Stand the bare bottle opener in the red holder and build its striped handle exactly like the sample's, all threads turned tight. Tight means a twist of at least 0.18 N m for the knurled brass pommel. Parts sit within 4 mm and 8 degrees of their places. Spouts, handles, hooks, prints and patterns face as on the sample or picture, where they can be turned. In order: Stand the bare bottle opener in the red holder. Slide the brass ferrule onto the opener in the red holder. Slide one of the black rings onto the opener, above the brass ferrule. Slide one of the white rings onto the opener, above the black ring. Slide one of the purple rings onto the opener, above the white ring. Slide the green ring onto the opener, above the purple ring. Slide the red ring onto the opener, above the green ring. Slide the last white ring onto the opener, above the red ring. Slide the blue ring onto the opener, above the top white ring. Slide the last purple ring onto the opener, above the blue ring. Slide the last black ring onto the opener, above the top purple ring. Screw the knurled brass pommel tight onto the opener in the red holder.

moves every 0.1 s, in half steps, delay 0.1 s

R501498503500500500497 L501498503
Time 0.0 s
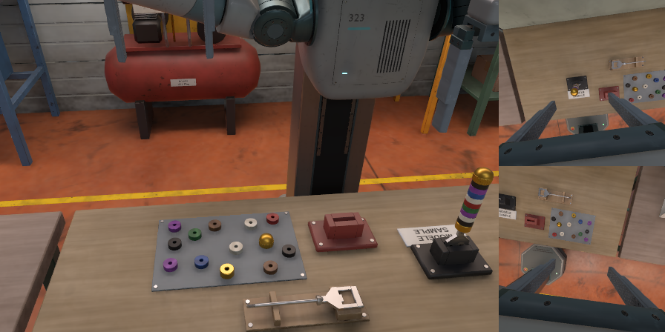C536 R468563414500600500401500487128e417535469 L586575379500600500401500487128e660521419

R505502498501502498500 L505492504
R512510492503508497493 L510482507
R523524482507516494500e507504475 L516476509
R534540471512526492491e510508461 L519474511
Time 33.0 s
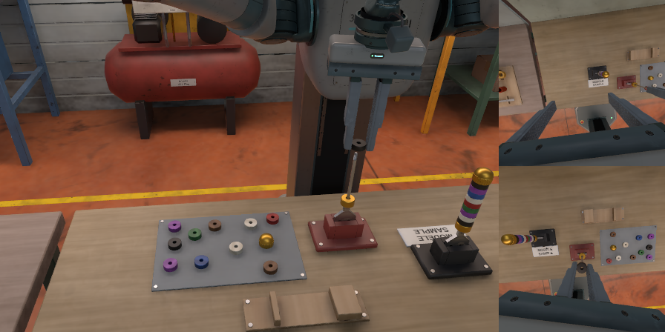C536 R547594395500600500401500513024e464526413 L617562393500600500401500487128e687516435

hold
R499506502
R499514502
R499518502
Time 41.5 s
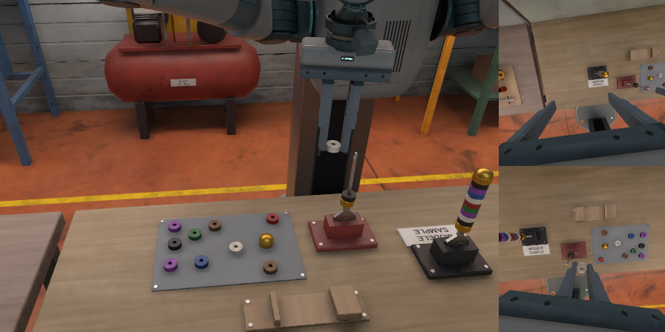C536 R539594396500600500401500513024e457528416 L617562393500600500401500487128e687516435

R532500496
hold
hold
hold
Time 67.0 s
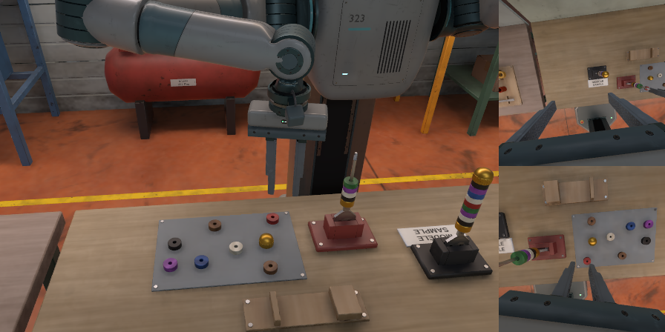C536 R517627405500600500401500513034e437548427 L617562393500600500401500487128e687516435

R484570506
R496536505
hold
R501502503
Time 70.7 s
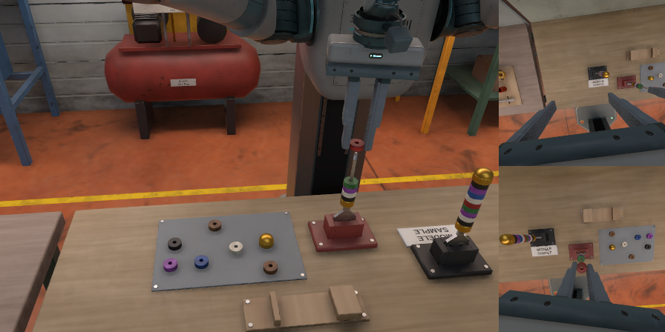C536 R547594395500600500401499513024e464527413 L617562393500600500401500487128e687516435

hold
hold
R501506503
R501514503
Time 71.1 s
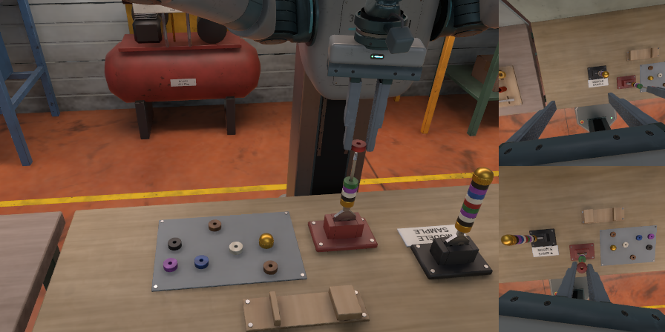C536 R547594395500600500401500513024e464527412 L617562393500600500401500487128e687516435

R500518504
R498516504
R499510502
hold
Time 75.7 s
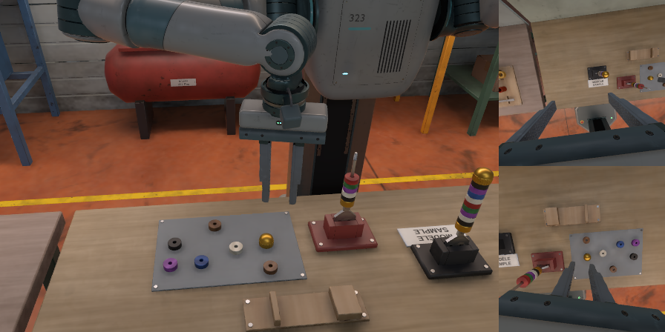C536 R513619389500600500401500513034e438546426 L617562393500600500401500487128e688516435

R415586485
R427584488
R449570493
R473552497
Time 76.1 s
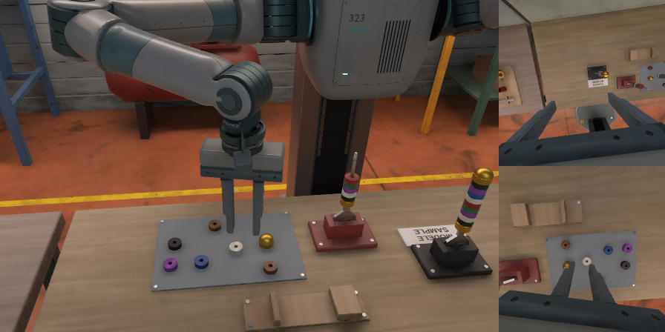C536 R498634386500600500401500513034e430555434 L617562393500600500401500487128e687516435

R492528499
hold
hold
hold
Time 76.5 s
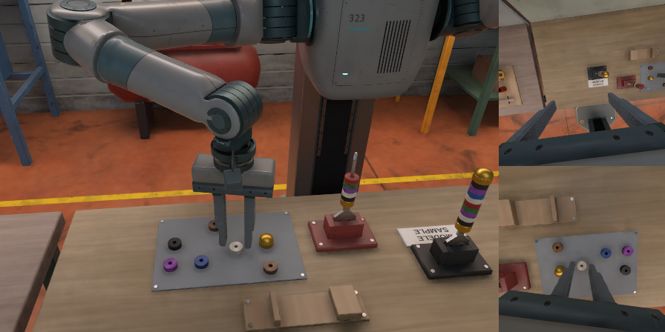C536 R496640385500600500401500513034e428559435 L617562393500600500401500487128e688516435

R501510503
R501522503
R501524503
R502516501
hold
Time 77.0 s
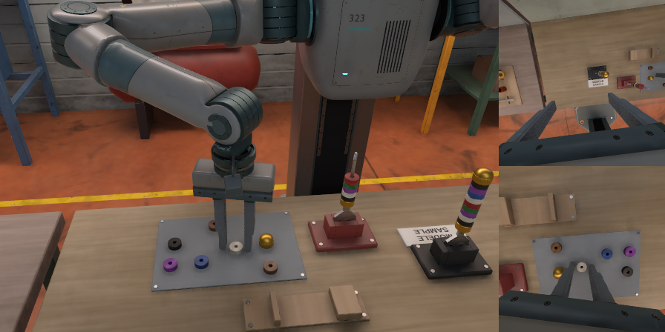C536 R496643385500600500401500513034e428560435 L617562393500600500401500487128e687516435

hold
R501498503
R501498503500500500486
hold
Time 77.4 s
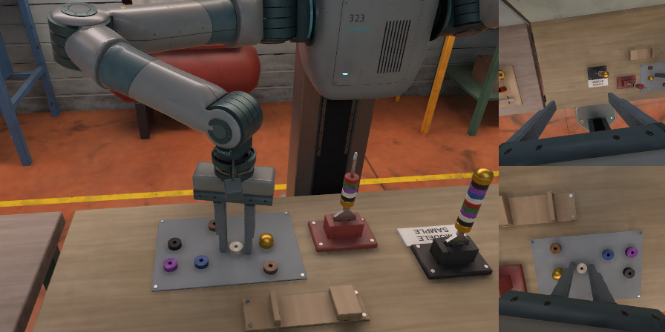C536 R496644385500600500401500513034e428560434 L617562393500600500401500487128e687516435

hold
hold
R501498503500500500496
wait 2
R504482502e503486497
R507464503
R526434505
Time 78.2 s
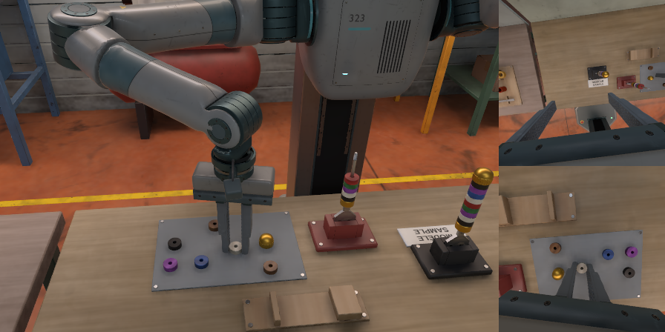C536 R496643386500600500401500513024e428560435 L617562393500600500401500487128e687516435

R547414512
R570402515
R581400520
R587400520e553442453
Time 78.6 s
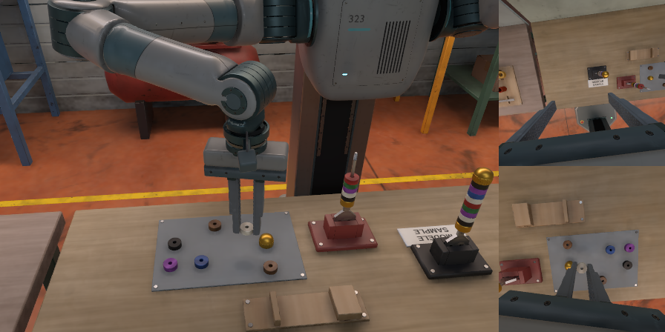C536 R503630387500600500401500513024e431554432 L617562393500600500401500487128e687516435

R587400520e557436455
R587402520e563436455
R589402521e566434459
R590402519e569434462
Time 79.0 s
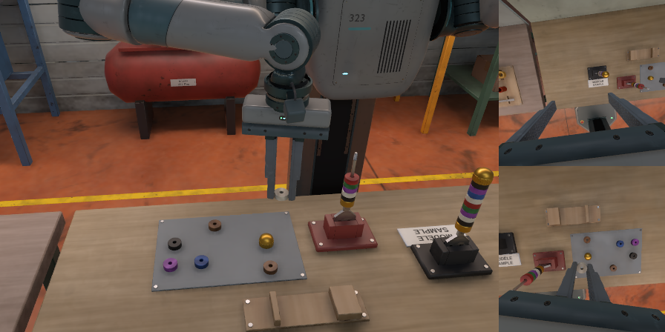C536 R518613390500600500401500513024e440543424 L617562393500600500401500487128e687516435

R590404519e572436464
R595422522e579440462
R601446524e585450460
R587474520e574466465
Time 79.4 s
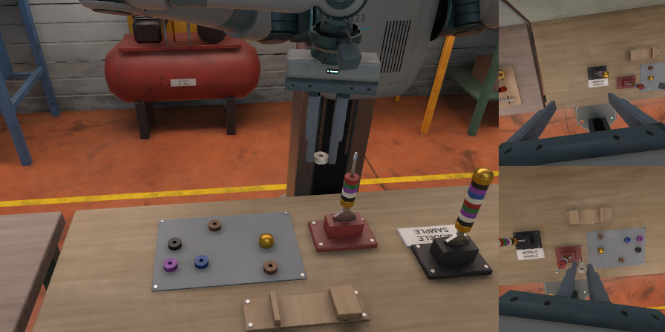C536 R534597393500600500401500513024e453531418 L617562393500600500401500487128e687516435

R565492515
R535500509
hold
hold
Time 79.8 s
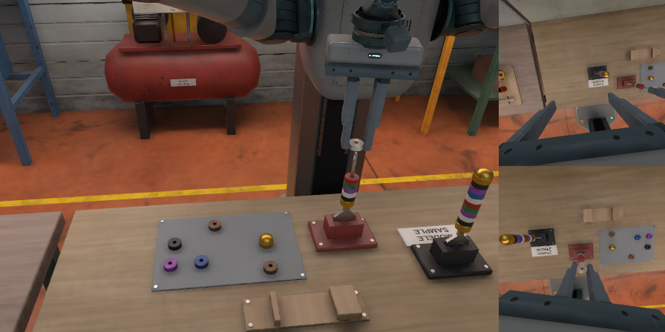C536 R547594395500600500401500513024e464526413 L617562393500600500401500487128e687516435

hold
hold
R499506502
R499514502
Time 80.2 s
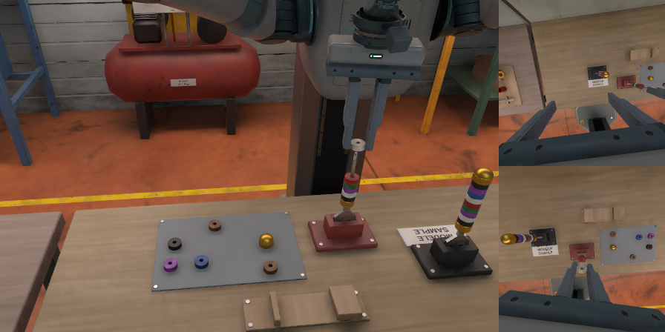C536 R547594396500600500401500513024e464526413 L617562393500600500401500487128e687516435

R499518502
R501518503
hold
R501504503
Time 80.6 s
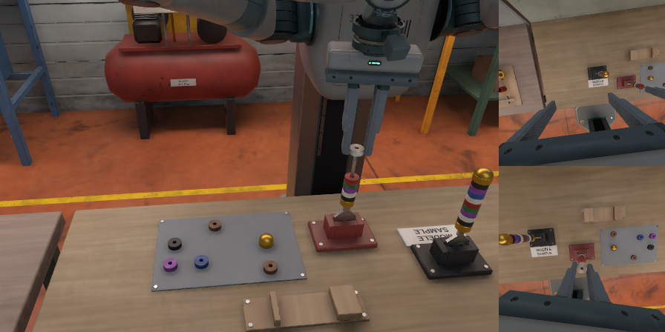C536 R547597395500600500401500513024e464528412 L617562393500600500401500487128e687516435

hold
hold
R499508502
R499520502
R501540503
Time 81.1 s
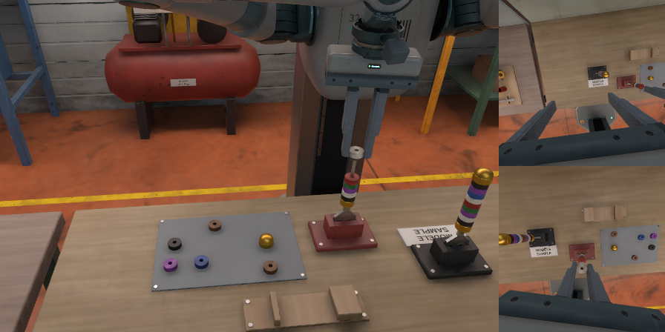C536 R547598396500600500401500513024e463529412 L617562393500600500401500487128e687516435

R501552503e503524488
R501550503
R499536502500500500510
R499520502
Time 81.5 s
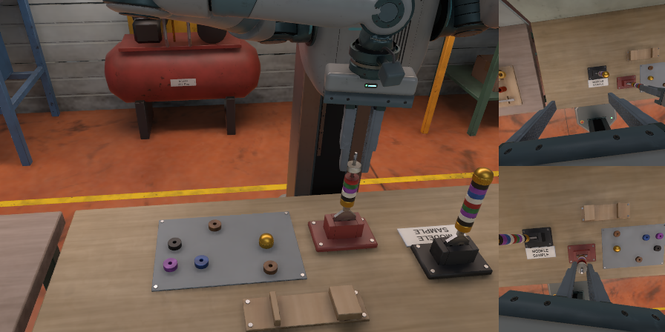C536 R547606396500600500401500513024e464532410 L617562393500600500401500487128e687516435

hold
hold
hold
R501480503
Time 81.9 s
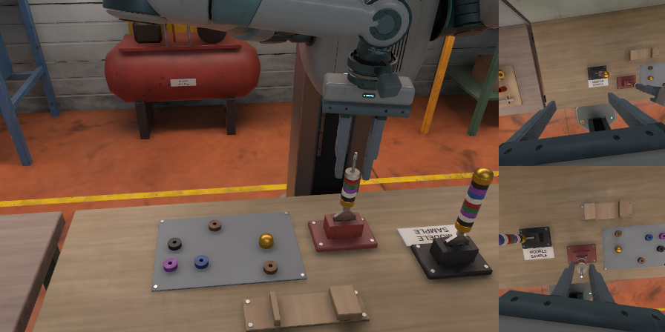C536 R547609395500600500401500513034e463534410 L617562393500600500401500487128e687516435

R502458501
R502420501
R496400500e499454522
R472418494
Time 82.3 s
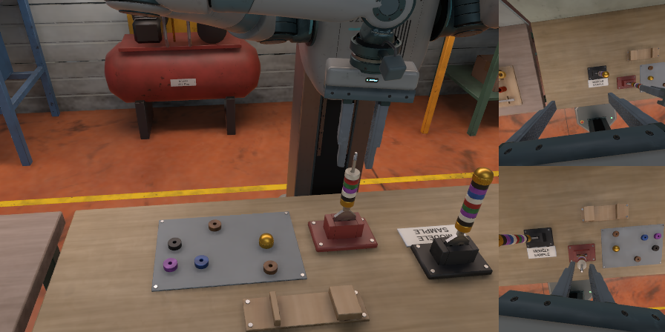C536 R547600395500600500401500513034e463531411 L617562393500600500401500487128e687516435

R443458486
R414512478
R399550472e420552533
R391572470e419560537
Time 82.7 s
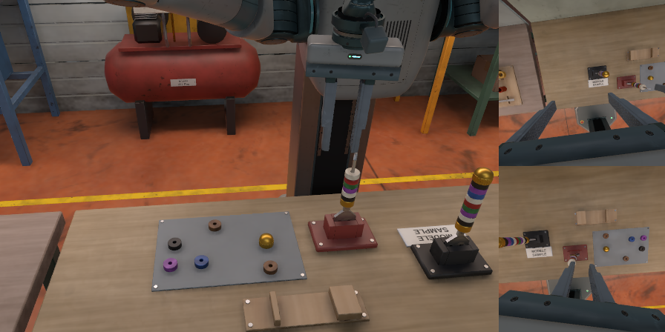C536 R537594392500600500401500513034e457529416 L617562393500600500401500487128e687516435

R390578472
R390578472
R390578472
R391578470
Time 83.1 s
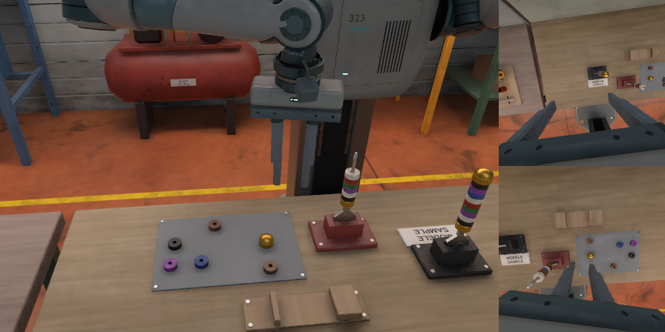C536 R517608387501600501401500513034e442540424 L617562393500600500401500487128e688516435

R391578470e442556549
R391578470e448548549
R393578471e457544545
R396578473
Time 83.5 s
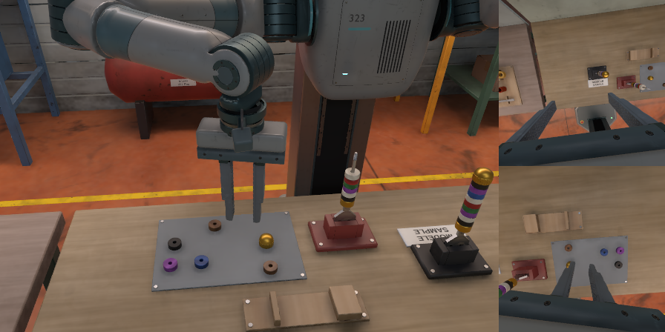C536 R497623382501600501401501513034e431551433 L617562393500600500401500487128e688516435

R406580475
R431570483
R461556490497500501500
R486532496
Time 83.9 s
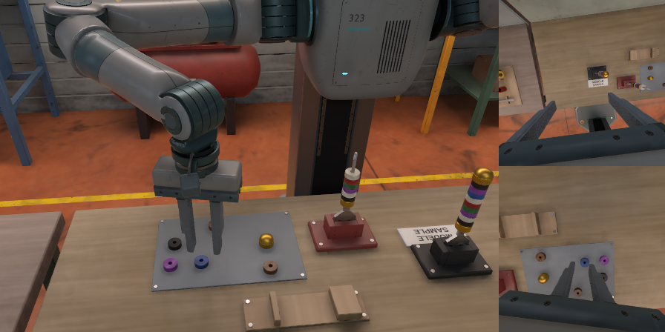C536 R482637377501600501401500513034e425558439 L617562393500600500401500487128e688516435

hold
hold
hold
hold
hold
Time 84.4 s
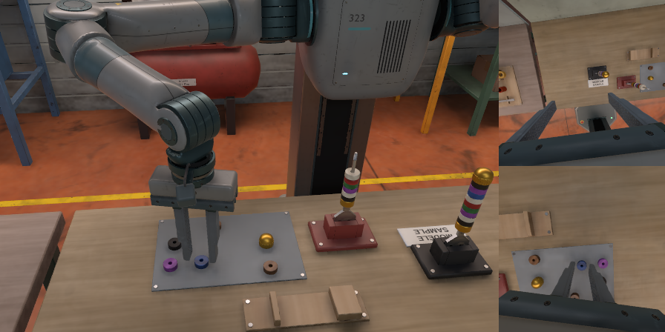C536 R481640377500600500401500513034e425560440 L617562393500600500401500487128e688516435

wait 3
R502508501
R501520503
R501524503
R501516503
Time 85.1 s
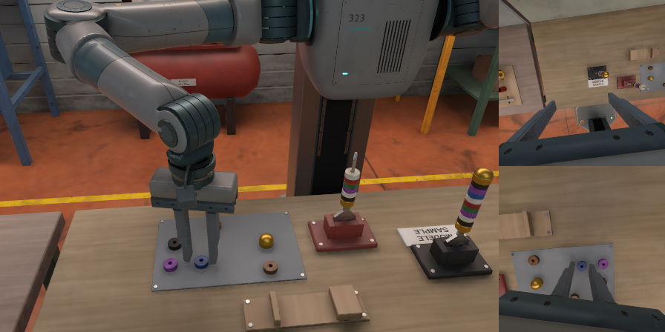C536 R481641377500600500401500513034e425561440 L617562393500600500401500487128e688516435

hold
hold
hold
R502498501500500500486
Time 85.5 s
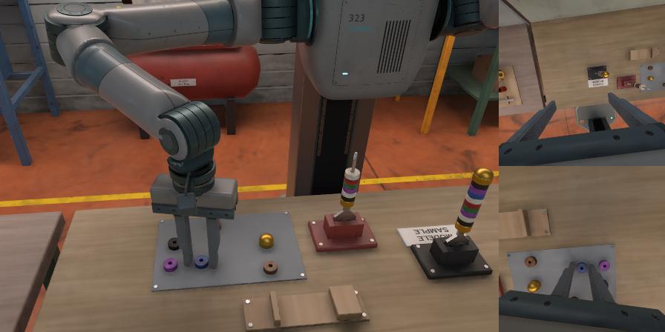C536 R481644377500600500401500513034e425561440 L617562393500600500401500487128e688516435

hold
hold
hold
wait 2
R505482504
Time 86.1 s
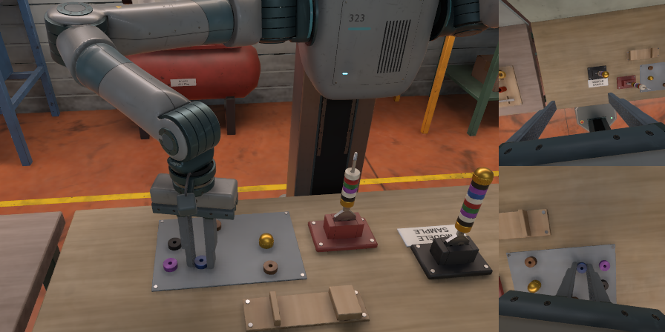C536 R481644377500600500401500513024e425561439 L617562393500600500401500487128e688516435

R511464505
R532438512e508474491
R556422517e518464479
R579412523e530456465
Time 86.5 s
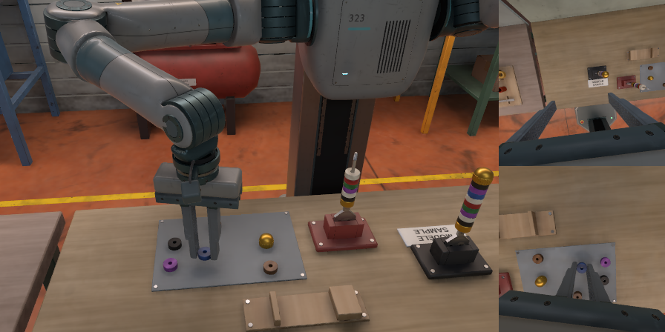C536 R484637378500600500401501513024e425560439 L617562393500600500401500487128e688516435

R593412527
R600414530
R602416531
R601416533
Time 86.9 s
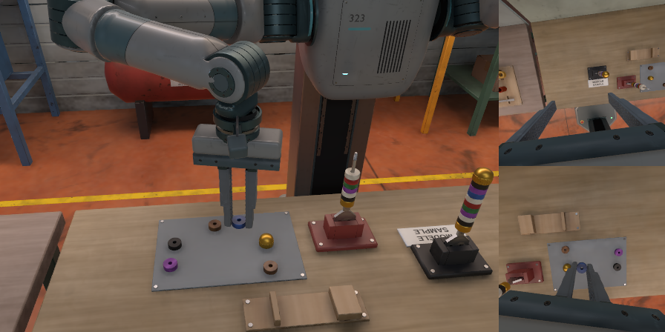C536 R500622382500600500401500513024e430552433 L617562393500600500401500487128e688516435

R602416531e558444451
R600416530e564438453
R602416531e570436454
R602418531e573436457
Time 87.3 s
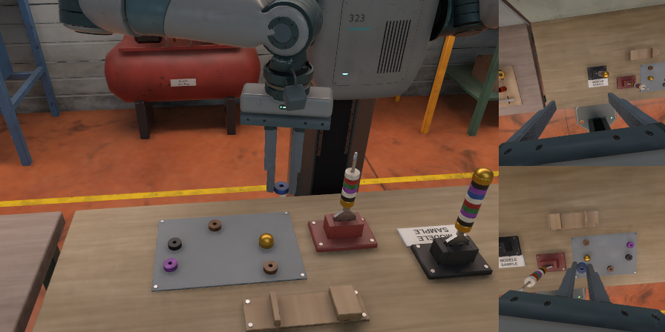C536 R518607387500600500401500513024e440542425 L617562393500600500401500487128e687516435

R602422531
R606436533
R606456533
R590478528e574468465
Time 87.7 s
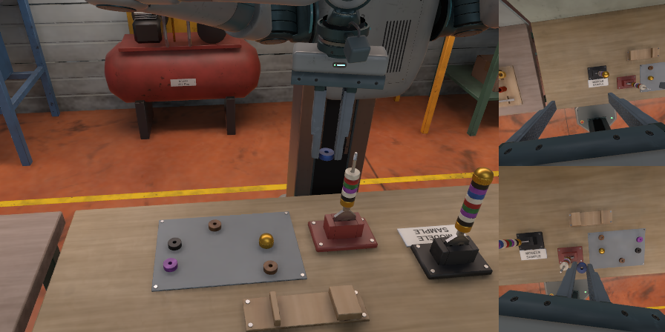C536 R536595392500600500401500513024e453531418 L617562393500600500401500487128e687516435

R566494520e555480474
R536502513
R515502506
hold
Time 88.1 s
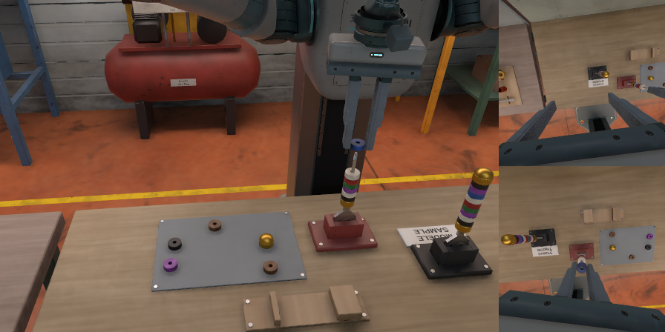C536 R547594395500600500401500513024e464526413 L617562393500600500401500487128e687516435

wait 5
R499500502
hold
hold
R499498502
hold
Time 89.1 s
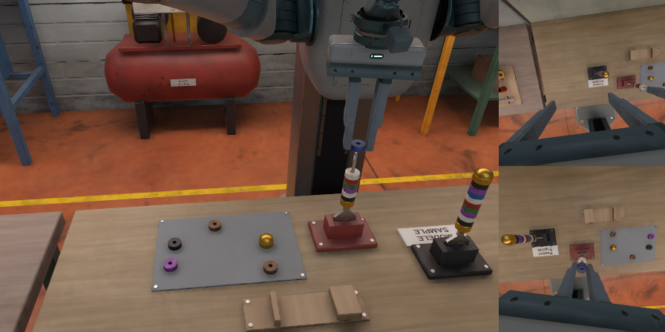C536 R547594395500600500401500513024e464527413 L617562393500600500401500487128e687516435

hold
R500506504
R500512504
R500518504
R499516502
R501510503
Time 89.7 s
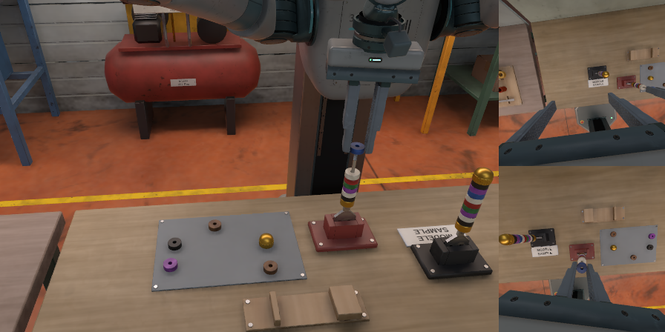C536 R547596395500600500401500513024e464528412 L617562393500600500401500487128e687516435

R501504503
hold
hold
hold
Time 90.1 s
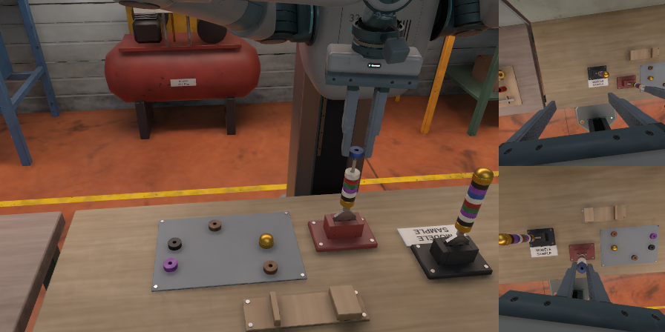C536 R547597395500600500401500513024e463528412 L617562393500600500401500487128e687516435

R499514502
R499532502
R499546502
R501546503500500500510e502522490
R502530501
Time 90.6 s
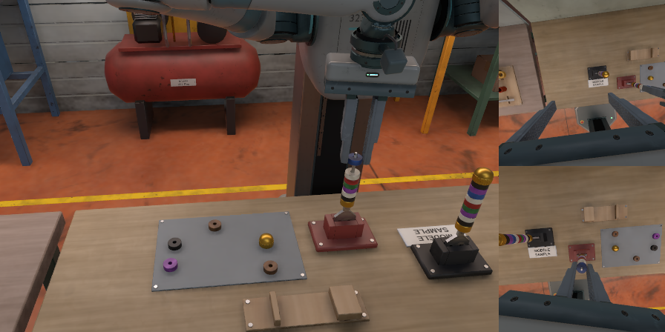C536 R547602395500600500401500513024e463531411 L617562393500600500401500487128e687516435

R501514503
hold
hold
hold
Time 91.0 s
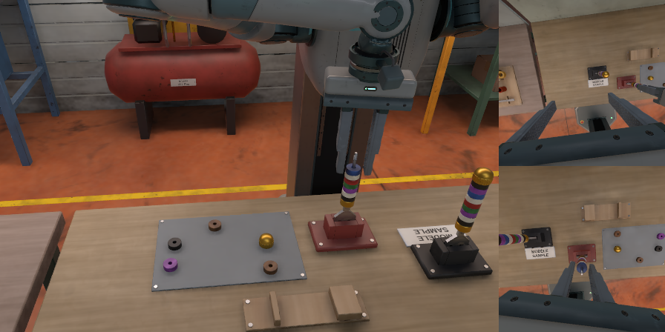C536 R547606395500600500401500513034e463532410 L617562393500600500401500487128e687516435

R499482502
R499462502
R499428502
R491410500
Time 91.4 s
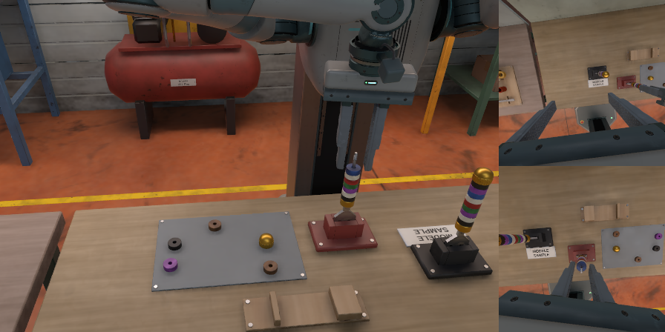C536 R547602395500600500401500513034e463531411 L617562393500600500401500487128e687516435

R460440491e471482527
R423490482e440514533
R396536474e419544537
R387556473e415558540
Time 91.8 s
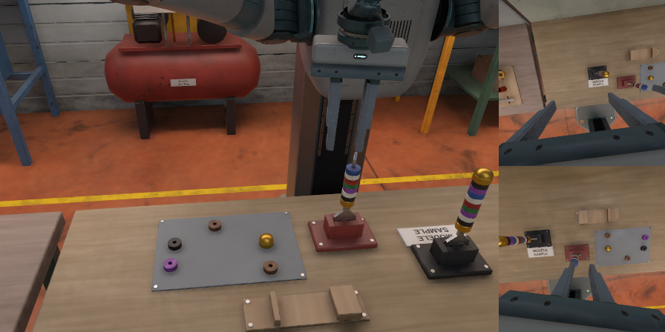C536 R539594393500600500401500513034e458528415 L617562393500600500401500487128e687516435

R387562473e418560543
R389562474
R389562474
R389562474
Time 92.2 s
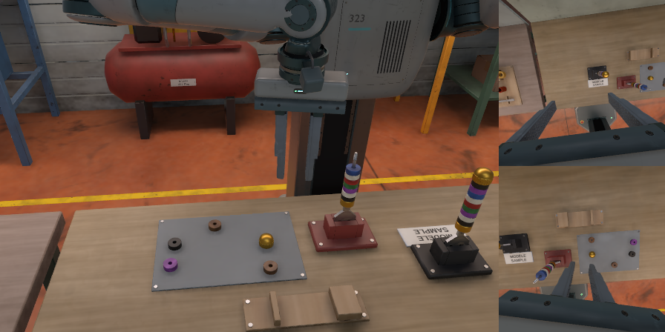C536 R519605388501600500401501512034e443538423 L617562393500600500401500487128e687516435

R387562473
R389560474e445548552
R389562474e452542551
R390560472
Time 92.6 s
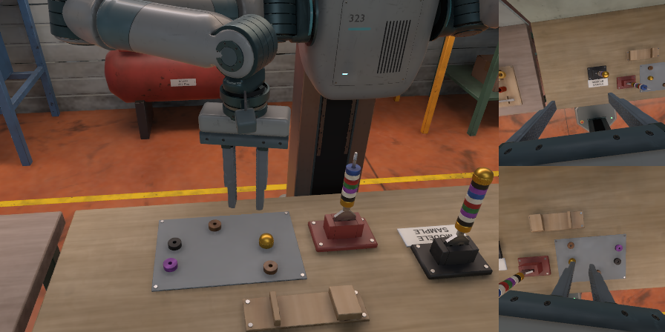C536 R499617383501600500401501513034e431549433 L617562393500600500401500487128e688516435

R390562472
R390562472
R396564474
R407564479
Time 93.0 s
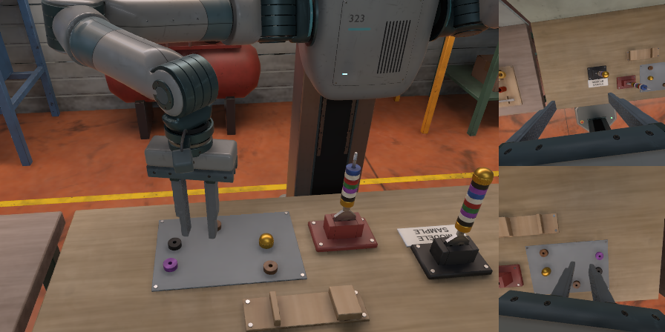C536 R479628378501600501401501512034e424556442 L617562393500600500401500487128e687516435

R435560485
R462548492e495514507
R486528496e501502498
R497510501
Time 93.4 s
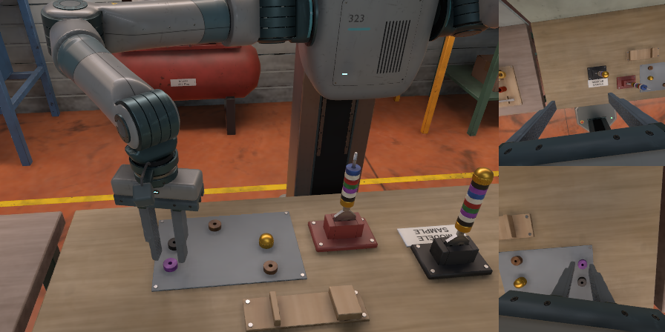C536 R468639375501600501401501512034e421561446 L617562393500600500401500487128e688516435

hold
hold
hold
hold
hold
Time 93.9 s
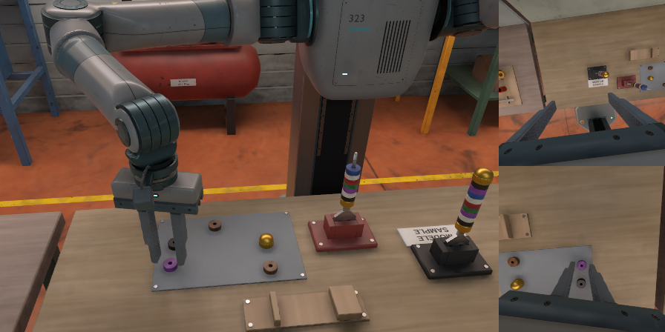C536 R467640375500600500401500513034e421561446 L617562393500600500401500487128e688516435

hold
R504496502
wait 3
R501510503
R501522503
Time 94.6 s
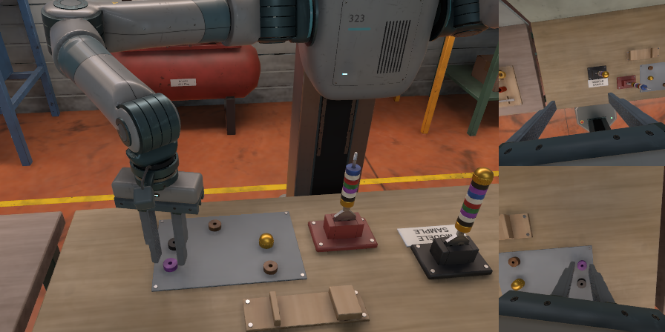C536 R468639375500600500401500513034e421561446 L617562393500600500401500487128e687516435

R501524503
R502516501
hold
R501500503
